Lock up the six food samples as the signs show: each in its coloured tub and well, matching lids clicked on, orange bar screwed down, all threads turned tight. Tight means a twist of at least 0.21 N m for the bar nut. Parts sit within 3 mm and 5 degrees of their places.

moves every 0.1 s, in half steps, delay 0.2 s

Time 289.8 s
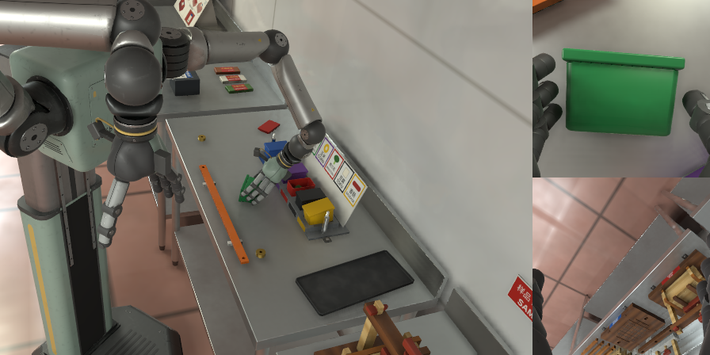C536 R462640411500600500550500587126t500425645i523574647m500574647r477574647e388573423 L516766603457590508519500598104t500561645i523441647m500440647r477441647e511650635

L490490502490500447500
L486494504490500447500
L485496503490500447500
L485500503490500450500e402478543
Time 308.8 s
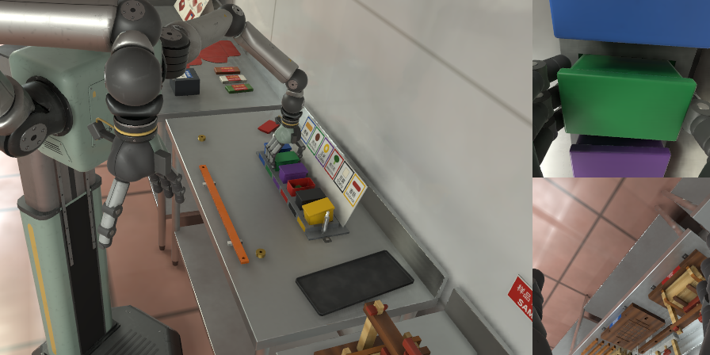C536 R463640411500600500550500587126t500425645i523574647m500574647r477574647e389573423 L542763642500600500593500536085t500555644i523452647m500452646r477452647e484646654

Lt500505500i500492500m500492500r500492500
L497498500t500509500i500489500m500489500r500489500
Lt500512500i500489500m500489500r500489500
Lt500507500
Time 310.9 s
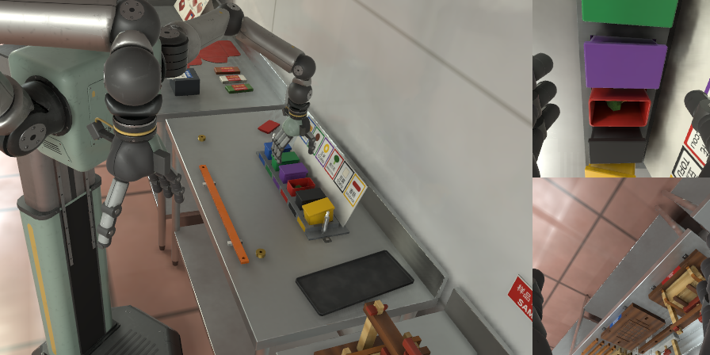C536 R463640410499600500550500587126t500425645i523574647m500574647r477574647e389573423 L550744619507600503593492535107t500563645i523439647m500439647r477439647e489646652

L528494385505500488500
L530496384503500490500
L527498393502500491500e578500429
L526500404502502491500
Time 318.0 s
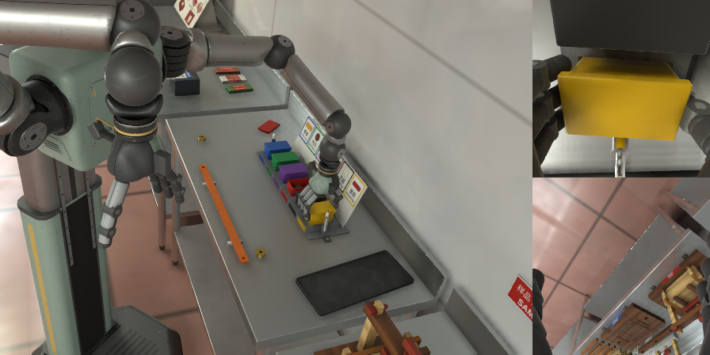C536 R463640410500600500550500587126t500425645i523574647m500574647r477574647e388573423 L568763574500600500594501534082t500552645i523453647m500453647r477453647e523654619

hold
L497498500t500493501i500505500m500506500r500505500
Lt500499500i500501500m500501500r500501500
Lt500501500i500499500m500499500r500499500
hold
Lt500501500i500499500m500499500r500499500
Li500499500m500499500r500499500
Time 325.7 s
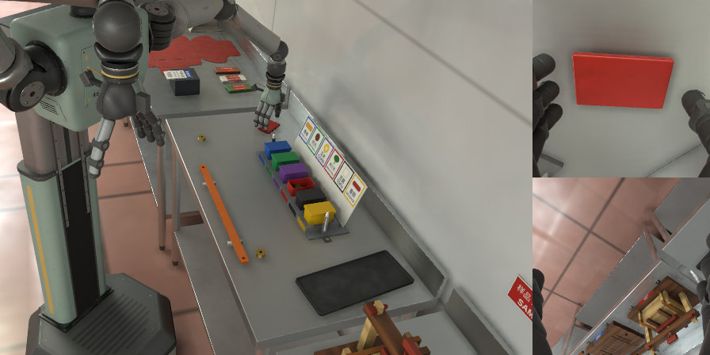C536 R448640452499600500549500587126t500425645i523574647m500574647r477574647e374573464 L530769718499600500553500585102t500561645i523441647m500441647r477441647e477649691

hold
hold
hold
hold
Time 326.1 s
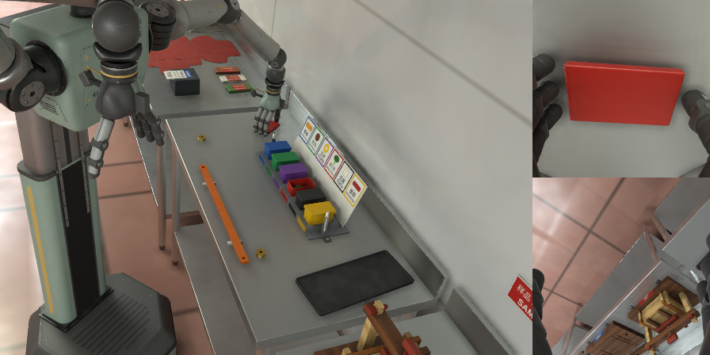C536 R448640452500600500549500587126t500425645i523574647m500574647r477574647e374573464 L530773718500600500553500585102t500561645i523441647m500441647r477441647e479650690

Lt500497500i500502500r500501500
Lt500493500i500505500m500504500r500504500
Lt500490500i500509500m500507499r500507499
Lt500490500i500511500m500510499r500510499
Li500505500m500509500r500504500
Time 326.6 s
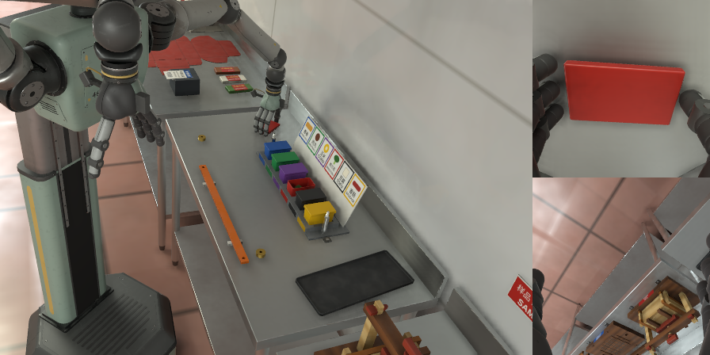C536 R448640452499600500549500587126t500425645i523574647m500574647r477574647e374573464 L530773718500600500553500585091t500554645i523447646m500446647r477446647e479650690

Lt500504500i500500501m500505500
Lt500502500i500502500m500501500r500502500
Lt500496501i500505500m500503500r500505500
Lt500490501i500507500m500506500r500507500
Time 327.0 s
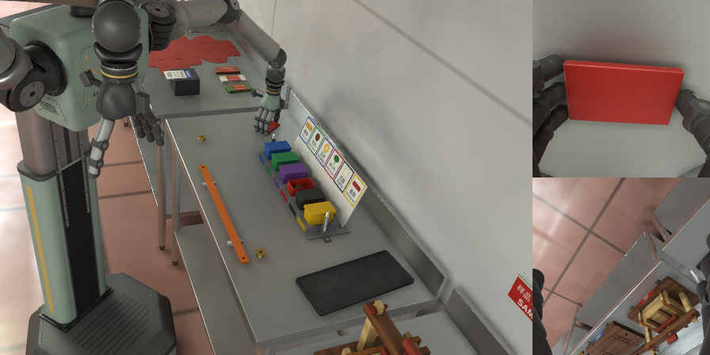C536 R448640452500600500549500587126t500425645i523574647m500574647r477574647e374573464 L530773718500600500553500585088t500555645i523450647m500450646r477450646e479650690

hold
L497492500t500488500i500508500m500508500r500509500
L497464497500502500500i500508500
L498432493500504500500t500488500i500508500m500508500
L502408478500506500500
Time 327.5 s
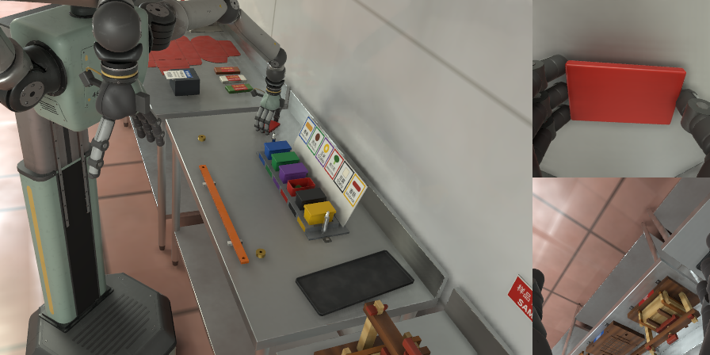C536 R448640452499600500549500587126t500425645i523574647m500574647r477574647e374573464 L530770718500600500553500585085t500554645i523451647m500451646r477451646e477649692

L506400458500510500500
L512414429499514502500
L519434406499518502500
L525464393500518500500
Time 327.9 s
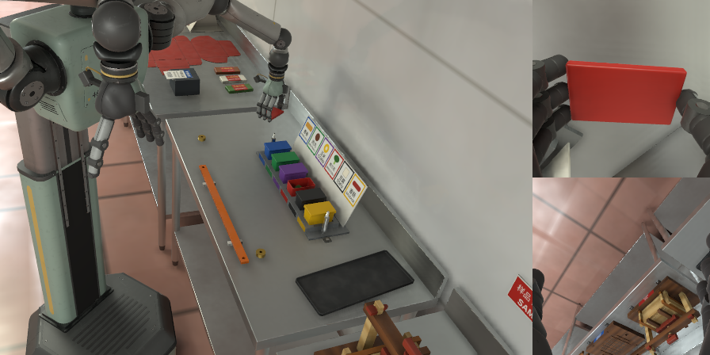C536 R448640452500600500549500587126t500425645i523574647m500574647r477574647e374573464 L532750709500600500560500580085t500555645i523452647m500452646r477452646e467644697

L528482383500520500500
L525492380499520502500
L525494380499520502500
L525494380500522500500
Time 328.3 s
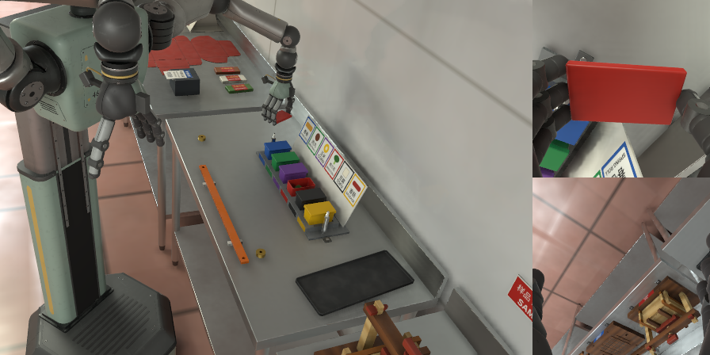C536 R448640452499600500549500587126t500425645i523574647m500574647r477574647e374573464 L538745685500600500571500571085t500555645i523452647m500452646r477452646e472644695

L525492383500522500500
L525492383498522499500
L525494380497522500500
L524494382499522502500
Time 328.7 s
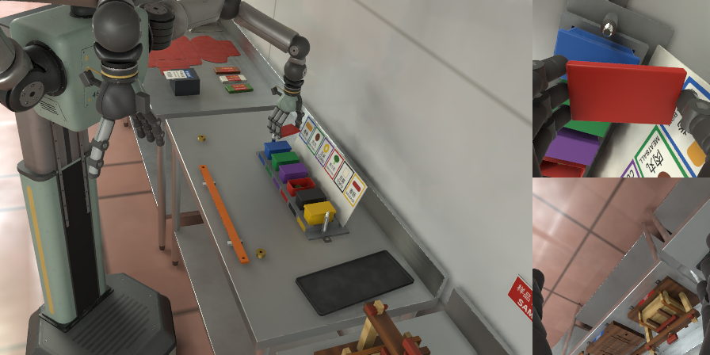C536 R448640452500600500549500587126t500425645i523574647m500574647r477574647e374573464 L544744659500600500582500558085t500555645i523452647m500452646r477452646e483646688

L525494383500520500500
L524494384500518500500e565504435
L524494384500516500500
L522500390498514499500
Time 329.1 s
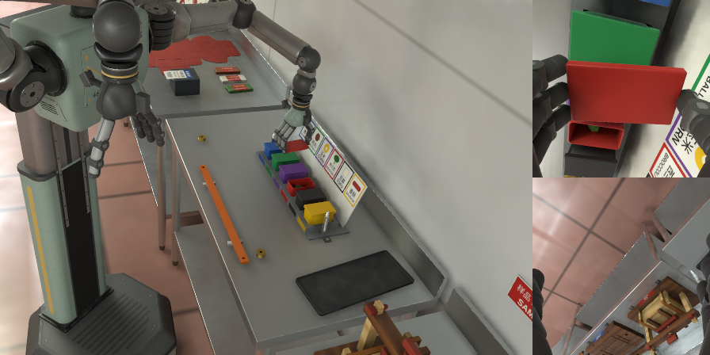C536 R448640452499600500549500587126t500425645i523574647m500574647r477574647e374573464 L550743633500600500590500545085t500555645i523452647m500452646r477452646e497648675

L520510399498512499500
L515522423500510500500
L508528450500506500500
L502520476
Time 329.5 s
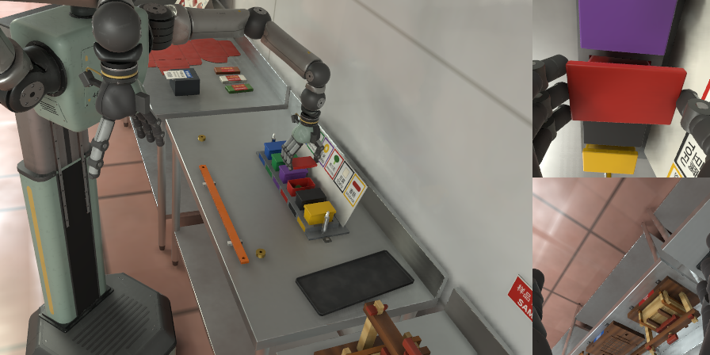C536 R448640452500600500549500587126t500425645i523574647m500574647r477574647e373573464 L555747610499600500594501535085t500555645i523452647m500452646r477452646e507650661

hold
hold
hold
hold
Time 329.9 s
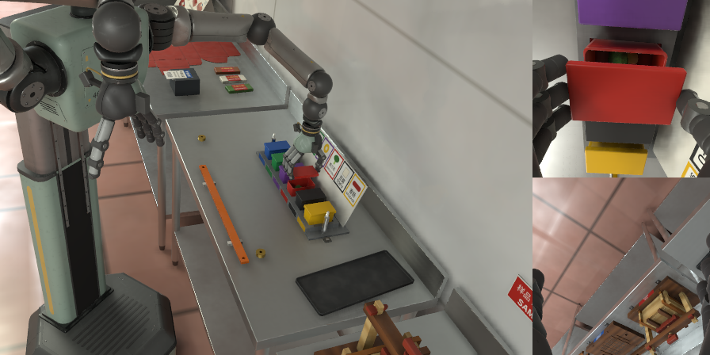C536 R448640452500600500549500587126t500425645i523574647m500574647r477574647e373573464 L556749609500600500594500535085t500555645i523452647m500452646r477452646e509652658

hold
L501524498
L503548497
L503548497501498498500
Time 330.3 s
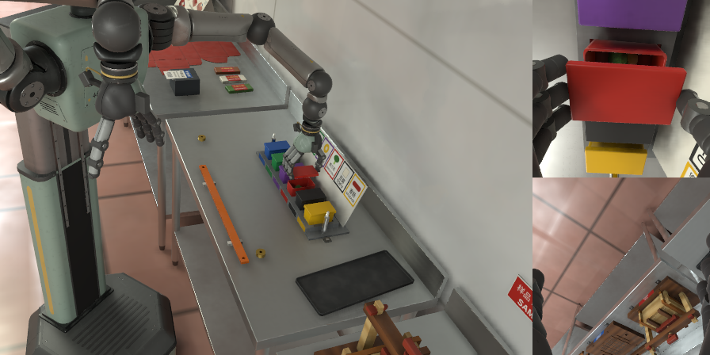C536 R448640452500600501549500587126t500425645i523574647m500574647r477574647e373573464 L556751609500600500594500535085t500555645i523452647m500452646r477452646e509653657

L500534497
L497516500
L496508502
hold
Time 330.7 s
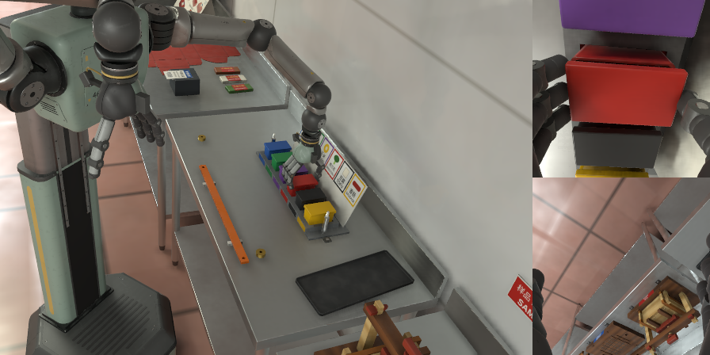C536 R447640452500600500549500587126t500425645i523574647m500574647r477574647e373573464 L557758608501600500593499536085t500555645i523452646m500452646r477452646e510656655

hold
hold
L497504500
L499498502
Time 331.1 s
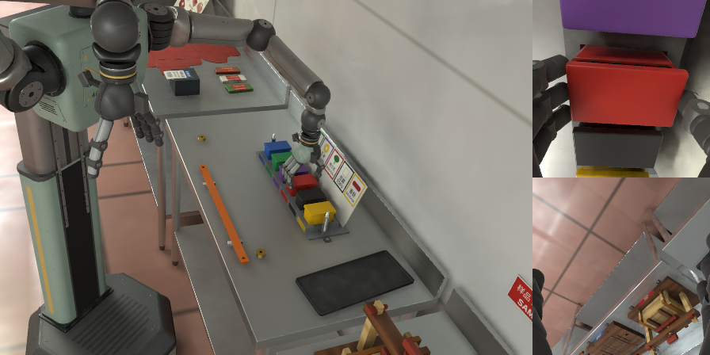C536 R448640452500600501549500587126t500425645i523574647m500574647r477574647e374573464 L557758608501600500593499536085t500555645i523452646m500452646r477452646e510656655

L499498502
hold
L497500503
L496500505
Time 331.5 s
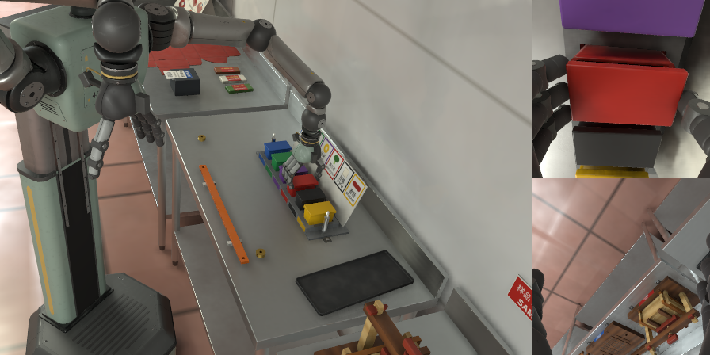C536 R448640452500600501549500587126t500425645i523574647m500574647r477574647e373573464 L557758608500600500593500536085t500555645i523452646m500452646r477452646e510656655

hold
hold
L497502503
hold
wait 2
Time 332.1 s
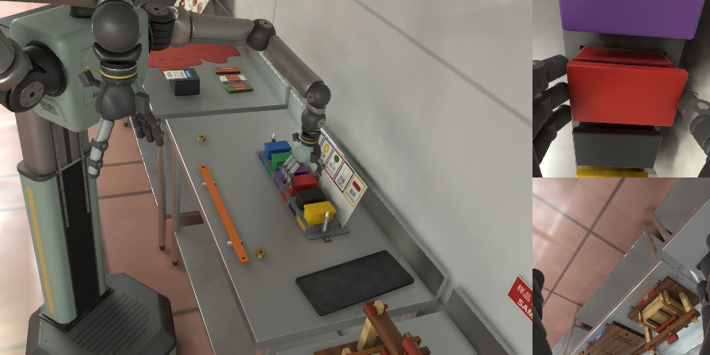C536 R448640452500600501549500587126t500425645i523574647m500574647r477574647e373573464 L557758608501600500593499536085t500555645i523452646m500452646r477452646e509656655

L497498503
L497494503
L495494503
L493496502
hold
L496498499
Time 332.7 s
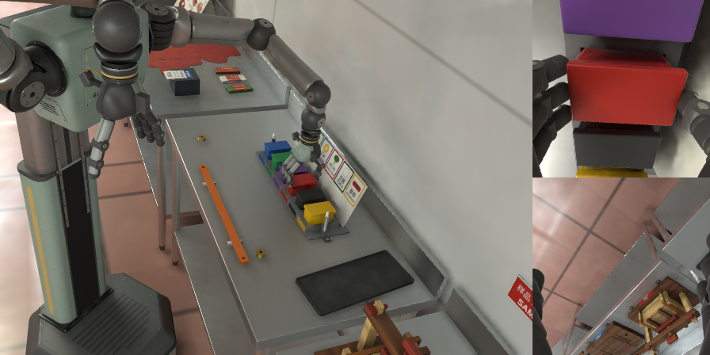C536 R448640452499600500549500587126t500425645i523574647m500574647r477574647e373573464 L556757609500600500593500536085t500555645i523452646m500452646r477452646e509655656

L496502499
L496506499
L498506499
L497506500
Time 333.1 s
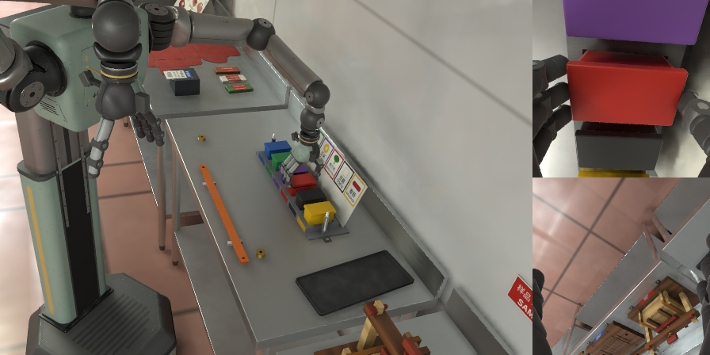C536 R448640452500600500549500587126t500425645i523574647m500574647r477574647e373573464 L556758609500600500593500536085t500555645i523452646m500452646r477452646e509656656

hold
hold
L497502500
hold
R497500500 L497498500
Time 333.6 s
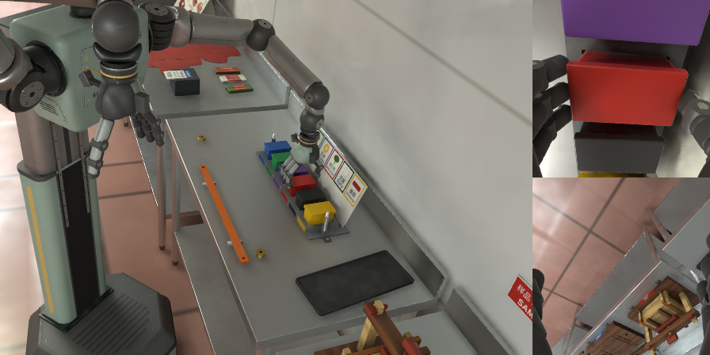C536 R448640452500600500549500587126t500425645i523574647m500574647r477574647e373573464 L556759609500600500593499536085t500555645i523452646m500452646r477452646e509656656

hold
hold
hold
L497498500
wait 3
Li500506500m500506500r500506500
Lt500494500i500503500m500503500r500503500
Lt500501500i500499500m500499500r500500501
Lr500499500
Li500499500m500499500
Lt500501500i500499500m500499500r500499500
Lt500501500i500498500m500498500r500498500
Lt500505500i500494500m500494500r500494500
Lt500507500i500491500m500491500r500491500
Lt500505500i500491500m500491500r500491500
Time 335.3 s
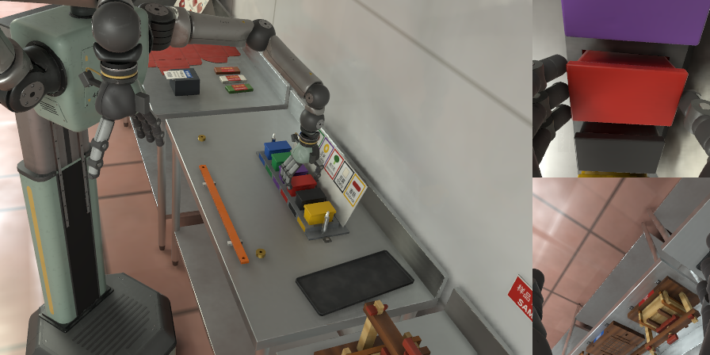C536 R448640452500600500549500587126t500425645i523574647m500574647r477574647e373573464 L556759609500600500593500536090t500557645i523450646m500450646r477450646e509656656

Lt500502500
hold
hold
hold
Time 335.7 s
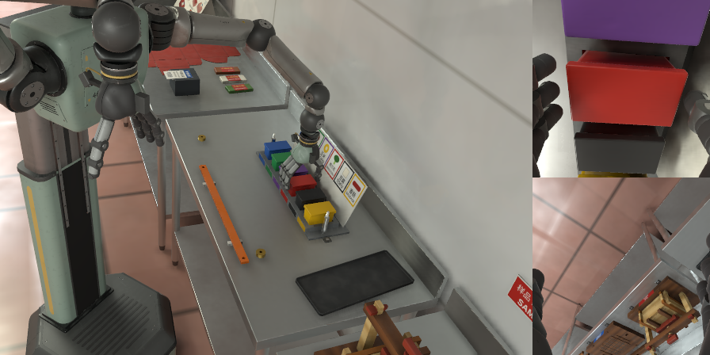C536 R448640452500600500549500587126t500425645i523574647m500574647r477574647e373573464 L556759609500600500593500536104t500562645i523440647m500440646r477440647e509656656

hold
L499490502
L500480506
L499474507
L497472503
L497480500
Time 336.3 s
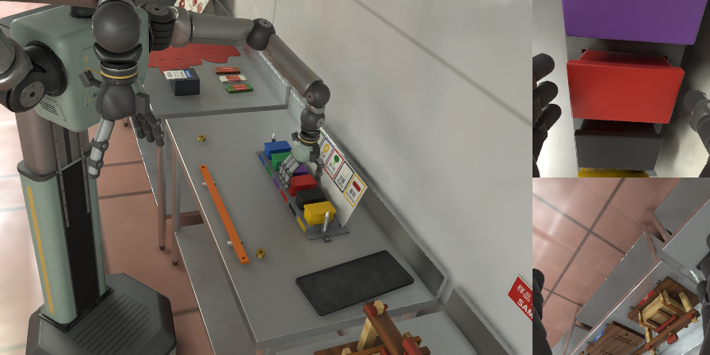C536 R448640452499600500549500587126t500425645i523574647m500574647r477574647e373573464 L556756610500600500593500536104t500562645i523440647m500440646r477440647e509655657

hold
hold
L497498500t500496500i500502500m500503500r500502500
Lt500493500i500506500m500507500r500506500
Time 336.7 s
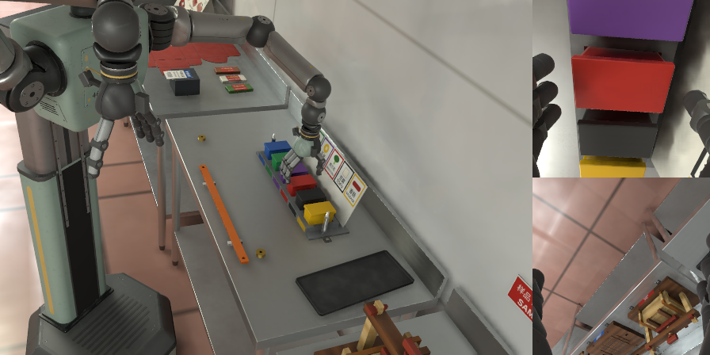C536 R448640452500600500549500587126t500425645i523574647m500574647r477574647e373573464 L556753610500600500593500536104t500562645i523440647m500440646r477440647e509654657

Lt500490500i500509500m500510500r500509500
Lt500489500i500511500m500511500r500511500
Li500511500m500511500r500511500
Lt500494500i500512500m500512500r500512500
Lt500495500i500511500m500506500r500511500
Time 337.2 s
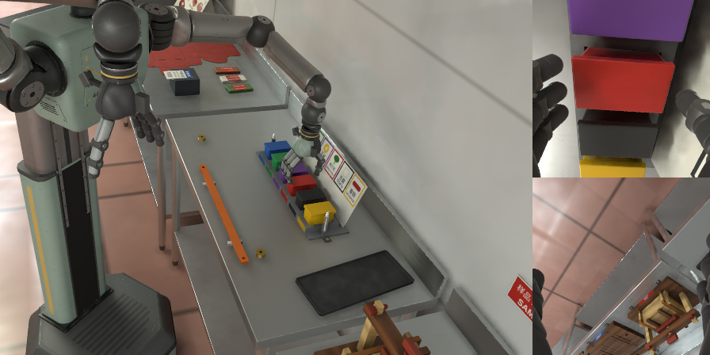C536 R448640452500600500549500587126t500425645i523574647m500574647r477574647e373573464 L556753610500600500593500536084t500552645i523450646m500451646r477450646e508654658

Lt500494500i500505500m500505500r500505500
Lt500492500i500505500m500505500r500505500
Lt500491500
Lt500496500i500505500m500504500r500505500
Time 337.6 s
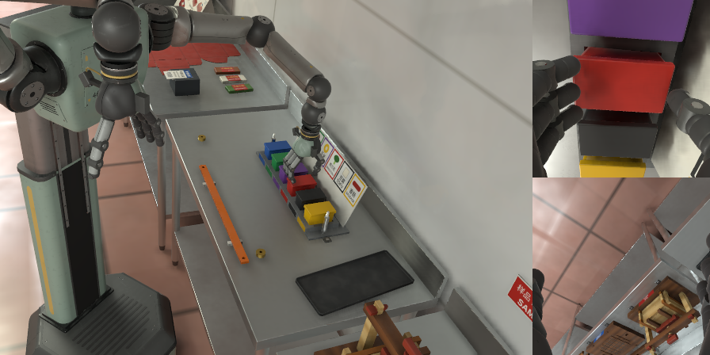C536 R448640452500600500549500587126t500425645i523574647m500574647r477574647e373573464 L556753610500600500593500536070t500547645i523460647m500459646r477460646e508654658

Lt500499500i500501500m500501500r500501500
Lt500498500
Lt500493500i500502500m500503500r500502500
Lt500487498i500506499m500506499r500506499
L497504500t500499500i500499500m500500501r500500501
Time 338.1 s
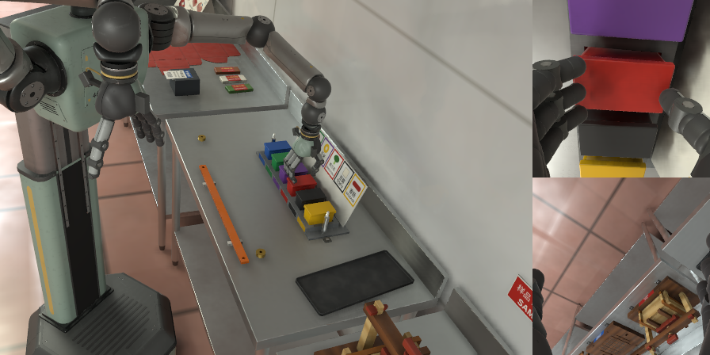C536 R448640452500600500549500587126t500425645i523574647m500574647r477574647e373573464 L556753610500600500593500536060t500541645i523464647m500463646r477464646e508654658

L497506500r500498500
L498504499
L498500499m500498500
Lr500499500
